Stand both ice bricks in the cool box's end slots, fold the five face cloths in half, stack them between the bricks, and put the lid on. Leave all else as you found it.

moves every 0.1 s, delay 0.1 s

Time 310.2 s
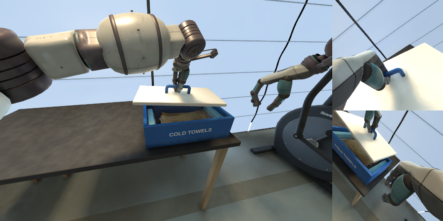C529 R606553358500600500452500588029t521533653i530583655m506583655e672545247 L518546388498599513518513402000t520445650i525432653m507436651e419509306 E489529

L516501480
L511500486
L505499493
hold
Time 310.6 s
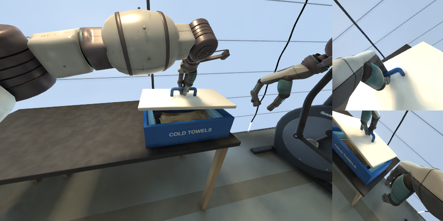C529 R606553358500600500452500588029t521533653i530583655m506583655e671545247 L524547381497599512518513402000t519445650i525432653m506436651e421508307 E489529

L500499499
hold
hold
hold
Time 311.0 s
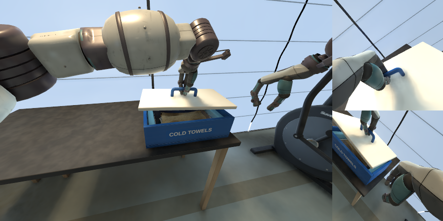C529 R606553358500600500452500588029t521533653i530583655m506583655e672545247 L524547381497599512518512402000t519445650i525432653m506436651e422508307 E489529

L500499500
L500500500
hold
hold
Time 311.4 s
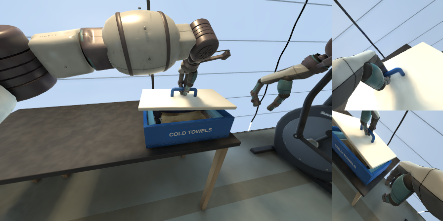C529 R606553358500600500452500588029t521533653i530583655m506583655e672545247 L524547381497599512518512402000t520445650i525432653m506436651e422508307 E489529

hold
L500499499
L501500498500499499500
L502502498500498499500
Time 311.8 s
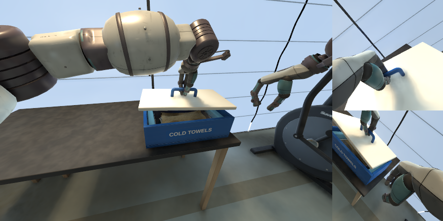C529 R606553358500600500452500588029t521533653i530583655m506583655e672545247 L524548381497599512518512402000t520445650i525432653m506436651e422508307 E489529

L502504498499498499500
L502505497499498499500
L502505497499497498500
L502504498499497498500
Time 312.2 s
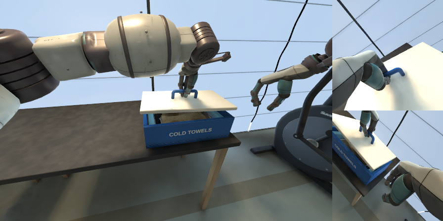C529 R606553358500600500452500588029t521533653i530583655m506583655e672545247 L525550380499599511522511403000t520445650i525432653m506436651e422510307 E489529

L501504499499497499500
L500505499499498499500
L500506499500498499500e499501500
L500506499e499501500
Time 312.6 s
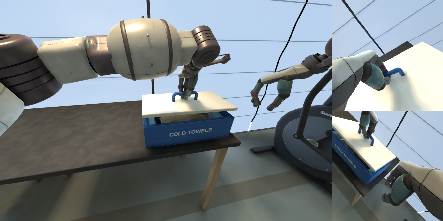C529 R606553358500600500452500588029t521533653i530583655m506583655e671545247 L525552380501600509525509404000t520445650i525432653m506436651e423511308 E489529

L500506499e499501500
L500507499e500503501
L500507500e501502501
L500506500
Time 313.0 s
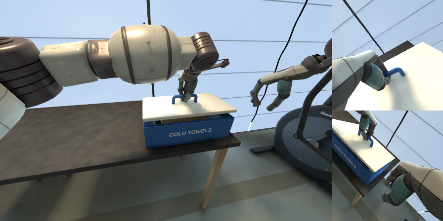C529 R606553358500600500452500588029t521533653i530583655m506583655e672545247 L525556380501600510526509404000t520445650i525432653m506436651e422512308 E489529

L500504500
L500501500
hold
hold
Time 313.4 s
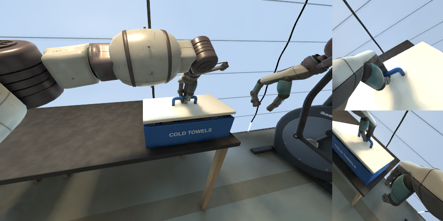C529 R606553358500600500452500588029t521533653i530583655m506583655e672545247 L526558380501600510526509404000t520445650i525432653m506436651e422513309 E489529

hold
L500499500
L500500500
L500502499
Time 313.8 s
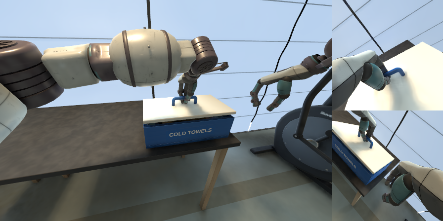C529 R606553358500600500452500588029t521533653i530583655m506583655e672545247 L526558380501600510526509404000t520445650i525432653m506436651e422514309 E489529

L500502499
L500502499
L500502500
L500502500
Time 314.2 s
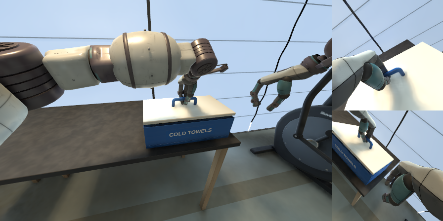C529 R606553358500600500452500588029t521533653i530583655m506583655e672545247 L526560380501600510526509404000t520445650i525432653m506436651e422515309 E489529

L500502500
L500503500
L500504500
L500505500
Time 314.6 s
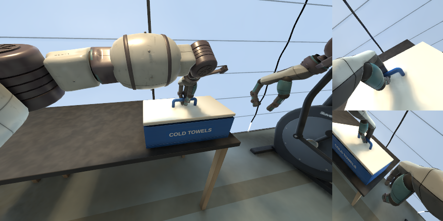C529 R606553358500600500452500588029t521533653i530583655m506583655e672545248 L526561380501599510526509404000t520445650i525433653m506436651e422515309 E489529

L500499501
L500497501
hold
hold
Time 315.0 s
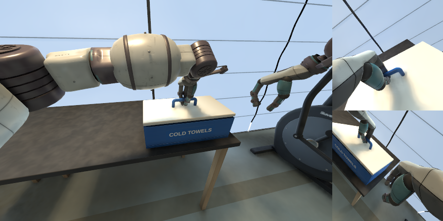C529 R606553358500600500452500588029t521533653i530583655m506583655e672545247 L526561380501600510526509404000t520445650i525433653m506436651e422515309 E489529

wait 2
L500499500
L500500500
L500501500
L500502500
L500503500
L500504500
L500504501
L500505501
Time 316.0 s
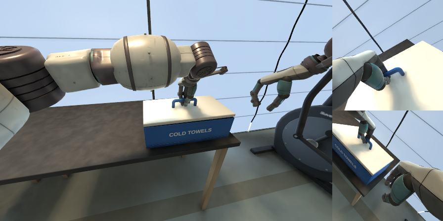C529 R606553358500600500452500588029t521533653i530583655m506583655e672545248 L526561380501599510526509404000t520445650i525433653m506436651e422516309 E489529

L500504501
L500503500i503521491
L500504500
L500506500t501509503i503499501m499498503
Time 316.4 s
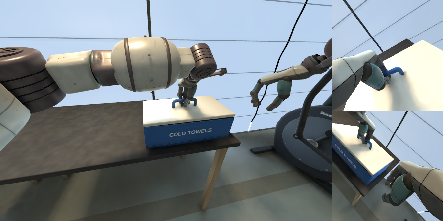C529 R606553358500600500452500588029t521533653i530583655m506583655e672545248 L526562380501599510526509404000t520445650i527433653m506436651e422516310 E489529

L500507501i500501501m499499503
L500507501
L501507500t500506502m500499501
L501507499t502491497i499509496m501503498
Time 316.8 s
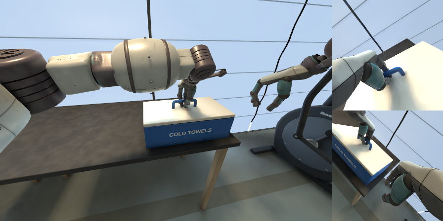C529 R606553358500600500452500588029t521533653i530583655m506583655e672545247 L525563380501599510526509404000t521448651i530433655m506436654e422517310 E489529

L501508499t504477491i499517492m501507496
L501509500t505470486i499522489m501510495
L500509501t505472486
L500510501
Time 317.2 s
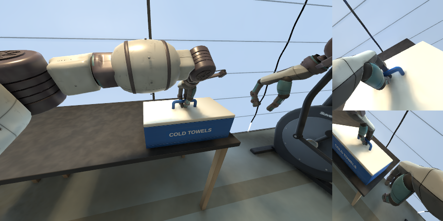C528 R606553358500600500452500588029t521533653i530583655m506583655e672545248 L525564380502599510526509404000t521444650i529433654m506437653e422518310 E489529

L499512500i503523489
L499513500t507472486m500509495
L499514500
L500515501
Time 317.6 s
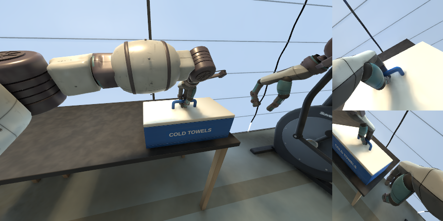C528 R606553358500600500452500588029t521533653i530583655m506583655e672545248 L526564380502599511526510404000t520444650i527433654m506438652e422518310 E489529

L500516501
L500518501
L500519501
L500520501
L500521501
L500501503500500500500
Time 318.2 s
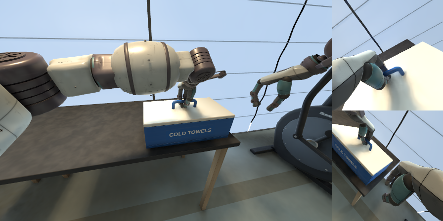C528 R606553358500600500452500588029t521533653i530583655m506583655e672545248 L526564380502599512526511404000t520443650i528433654m505438652e421519311 E489529

L500501502498500501500
hold
hold
L500502500500500500500
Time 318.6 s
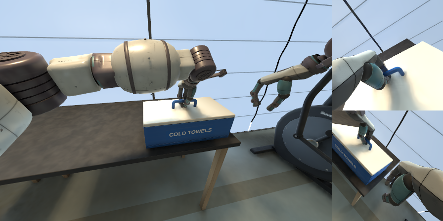C529 R606553358500600500452500588029t521533653i530583655m506583655e672545248 L525564380501599511526510404000t520444650i528433654m505438652e422518310 E489529

hold
hold
L500501500499500500500
L500500500
hold
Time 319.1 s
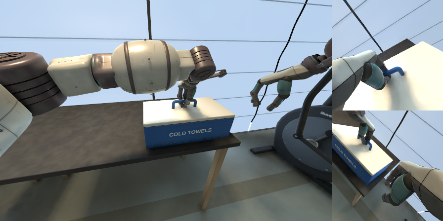C529 R606553358500600500452500588029t521533653i530583655m506583655e672545247 L525564380502599510526509404000t520444650i528433654m505438652e422518310 E489529

L500499500
L500498500
hold
L500497500
L500496499
hold
L500495500
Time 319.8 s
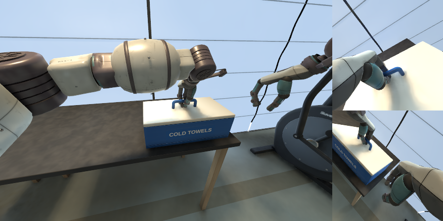C529 R606553358500600500452500588029t521533653i530583655m506583655e672545247 L525563380501600510526509404000t520444650i528433654m505438652e422518310 E489529

L500495500
L500495499
L500494499
hold
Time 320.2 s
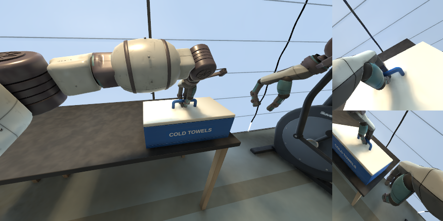C529 R606553358500600500452500588029t521533653i530583655m506583655e672545247 L525563379501600510526509404000t520444650i528433654m505438652e422518309 E489529

R500500499 L500494499
L500494499
hold
L500494499
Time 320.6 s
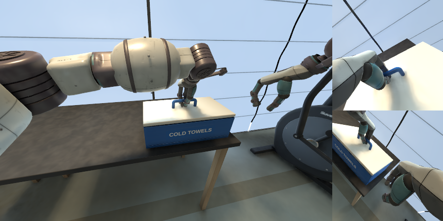C529 R606553358500600500452500588029t521533653i530583655m506583655e672545247 L525562380501600510526509404000t520444650i528433654m505438652e422518309 E489529

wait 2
L500496499
L500497499
L500498499
L500499499
L500500499
L500501499
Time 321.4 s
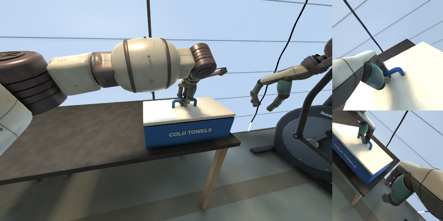C529 R606553358500600500452500588029t521533653i530583655m506583655e672545247 L525562380502599510526509404000t520444650i528433654m505438652e422518310 E489529

L500502499
L500502499
L500503499499501501500
hold
L500503499500500500500
hold
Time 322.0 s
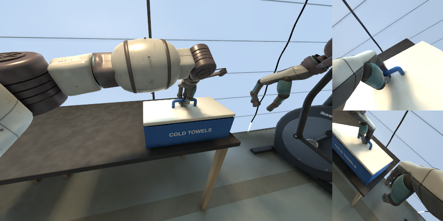C529 R606553358500600500452500588029t521533653i530583655m506583655e672545247 L525563380501600509525509404000t520444650i528433654m505438652e422518310 E489529

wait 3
L501503500
L501504500e501499500
L500505500e500500500
L500507500e499501500
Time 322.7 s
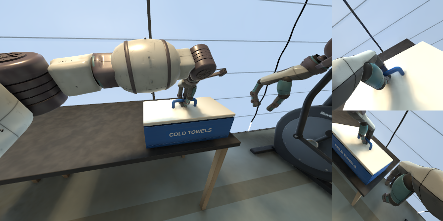C529 R606553358500600500452500588029t521533653i530583655m506583655e672545247 L526563380501599510526509404000t520443650i528433654m505438652e422518310 E489529

L500508500
L500508500
L500507500
L500508500
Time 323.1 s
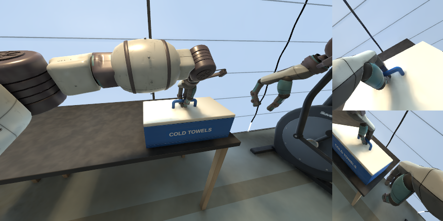C529 R606553358500600500452500588029t521533653i530583655m506583655e672545248 L526563380502599510526510404000t520444650i528433654m505438652e422518310 E489529

L500510500
L500511500
L500512500
L500513501
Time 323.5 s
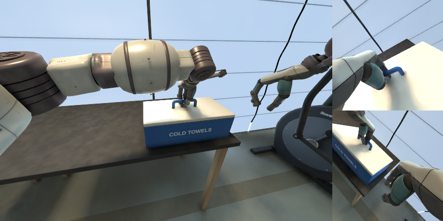C528 R606553358500600500452500588029t521533653i530583655m506583655e672545248 L526563380502599511526510404000t520443650i528433654m505438652e422518310 E489529

L500515501
L500516501
L500517501
L500518501
L500519501
L500521501
L500522501
L500523501
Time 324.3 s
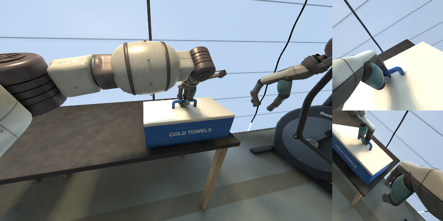C528 R606553358500600500452500588029t521533653i530583655m506583655e672545248 L526564380502599512526511404000t520443650i528433654m505438652e421519311 E489529

L500524501
L500526501
L500527501
L500502503499500500500
L500501502498500501500
L501502502
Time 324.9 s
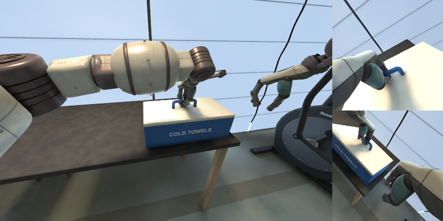C529 R606553358500600500452500588029t521533653i530583655m506583655e672545247 L526563380502599511526510404000t520443650i528433654m505438652e421519310 E489529

hold
hold
hold
L500501500498500501500
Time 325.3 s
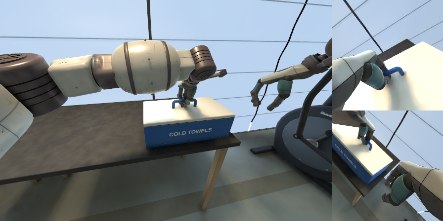C529 R606553358500600500452500588029t521533653i530583655m506583655e672545247 L526563380502599511526510404000t520443650i528433654m505438652e422519310 E489529

hold
L500500500
L500499500
hold
L500498500
hold
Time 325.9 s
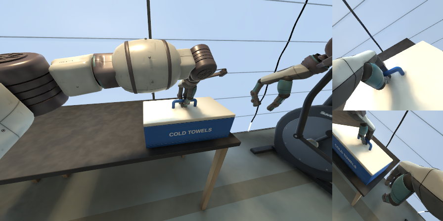C529 R606553358500600500452500588029t521533653i530583655m506583655e672545247 L526563380501600509526509404000t520444650i528433654m505438652e422519310 E489529

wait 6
L500499500t503486494i501512495m501504498
Lt500501500i500501500m500501500
Li500499500m500499500
hold
Lt500500499i499500500m500499500
Lt500501500i499499500m500499500
Lt500502500i500498499m500497499
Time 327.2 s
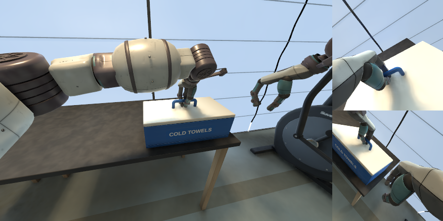C529 R606553358500600500452500588029t521533653i530583655m506583655e672545247 L526563380501600509526509404000t520446650i527430655m505437653e422519310 E489529

Lt500505502i501498500m500494501
Lt500507502i501499500m500493501
Lt501507503i501500501m500495502
Lt501509502i501497500m500494501
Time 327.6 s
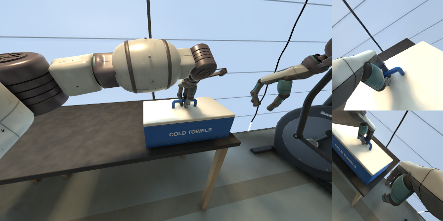C529 R606553358500600500452500588029t521533653i530583655m506583655e672545247 L526563380501600509526509404001t520451651i528428654m505430653e422519310 E489529

L500501500t501510502i501496500m500494501
Lt501511501
Lt501510501
hold
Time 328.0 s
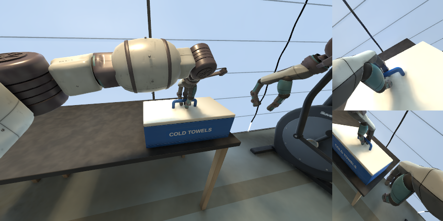C529 R606553358500600500452500588029t521533653i530583655m506583655e672545247 L526562380501600509526509404015t522459653i530424654m505424654e422519310 E489529

Lt500507501
Lt500510501i500496500m501496500
Lt499510501
Lt499510501m500497500
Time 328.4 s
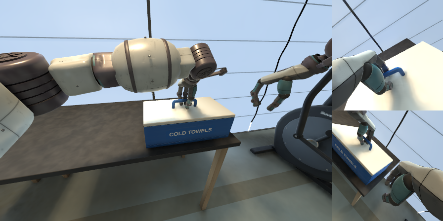C529 R606553358500600500452500588029t521533653i530583655m506583655e672545247 L526562380501600509526509404023t522465653i530421654m506421654e422519310 E489529

hold
L500503501t499510501i500496500m500496500
Lt499510501i500495500
L500503501t499510501m500496500
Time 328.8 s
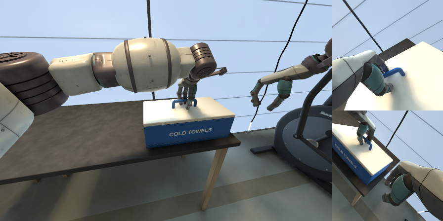C529 R606553358500600500452500588029t521533653i530583655m506583655e672545247 L525562380501600509526509404032t522469653i530417654m506417654e422519310 E489529

L500503501t499512500i500495500m500495500
Lt500510500
Lt500511500i500495500m500495500
hold
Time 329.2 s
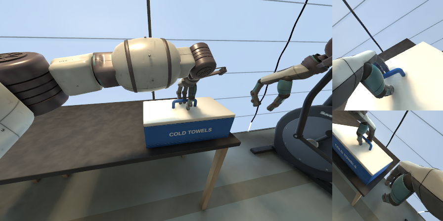C529 R606553358500600500452500588029t521533653i530583655m506583655e672545247 L525562380501600509526508404043t521476653i530413654m506412654e422519310 E489529

Lt500506501
hold
Lt500503501
Lt500502501
Lt500501500
Lt500501500
L500504501501500500500t499500500
Lt500499500
hold
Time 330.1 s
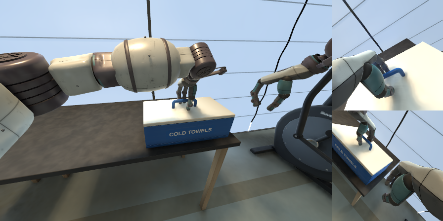C529 R606553358500600500452500588029t521533653i530583655m506583655e672545248 L525562380502600509526508404048t521478653i530410655m506410655e422519310 E489529

L500501501t500497500i500502500m500501500
L500495501t501493499i500504499m500502499
L500486501e501490499
Re500498500 L500476500t500498500i500499500m500499500e502484497
L500470498t500503501i500496501m500497501e503481496
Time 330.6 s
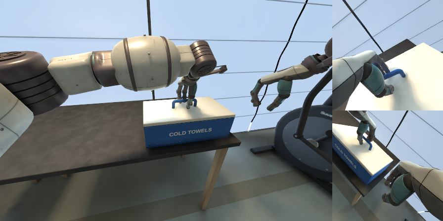C529 R606553358500600500452500588029t521533653i530583655m506583655e672545247 L525559381501600509526509404039t522472652i530413654m506411654e423516309 E489529

L499471495i500495501
L498472492t500503500m500498500
L496474488499501500500i500498500
L493478483m500499500
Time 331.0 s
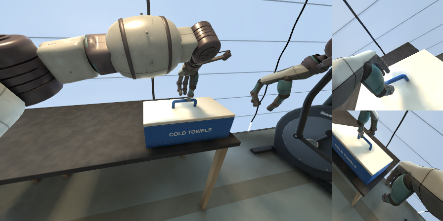C529 R606553358500600500452500588029t521533653i530583655m506583655e671545247 L525548379501600510526509404047t522475653i530409655m506408655e422511308 E489529

L489482480499502501500
L485487478498502502500e482490491
L484491477498502502500e481492491
L484493477498502501500t500501500i500499500m500499500e480494491
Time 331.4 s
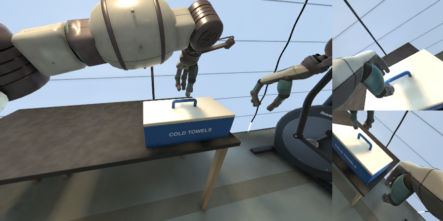C529 R606553358500600500452500588029t521533653i530583655m506583655e672545247 L521540371500600508523508403048t522476653i530408655m506408655e417507305 E489529

R500500500 L483494477498502501500
L482496477497502501500
L482499476
L482500477498502500500
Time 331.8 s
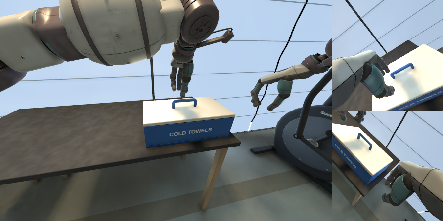C529 R606553358500600500452500588029t521533653i530583655m506583655e672545247 L514538361499600506520506402050t521477653i530407655m506407655e409505302 E489529

L482501476498502500500
L482501477498502500500e478499489
L482501477498501500500
L482501477498501500500
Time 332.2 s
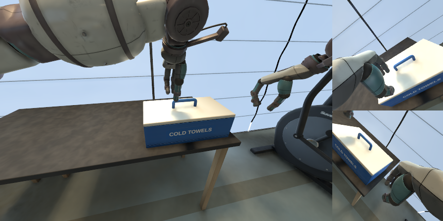C529 R606553358500600500452500588029t521533653i530583655m506583655e672545247 L506538350499600504518504402050t521477653i530407655m506407655e398505296 E489529

L482502477498501500500
L481502477498501500500
L481503477497501500500
L483503480498501500500
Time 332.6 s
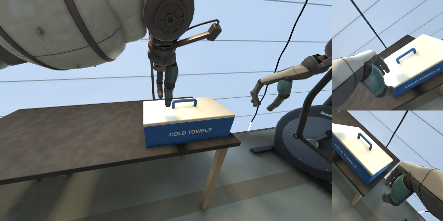C529 R606553358500600500452500588029t521533653i530583655m506583655e672545247 L498539341500600503516503401050t521477653i530407655m506407655e389507292 E489529

L486503485498501500500e485501490
L492502490
L496501496
hold
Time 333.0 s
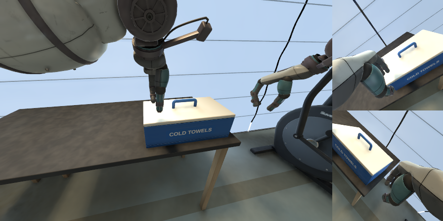C529 R606553358500600500452500588029t521533653i530583655m506583655e672545247 L493540335500600501515501401050t521477653i530407655m506407655e385508289 E489529

hold
hold
hold
hold
